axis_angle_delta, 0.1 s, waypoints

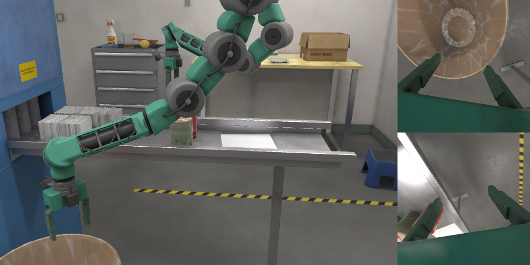R 399 -338 1014, 0 0 -100, 0 -100 0, 104. L 463 461 746, 0 0 -100, -47 -88 0, 99. Base. Camera -142 1264 1375, 24 -91 -33, -97 -25 0

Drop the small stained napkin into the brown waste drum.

right position: 0.0 0.0 0.0
left position: -0.9 -0.4 3.4; rotation: -0.84 0.54 0.10 0.4; gripper: 10.4
base: 0.0 0.0 0.0
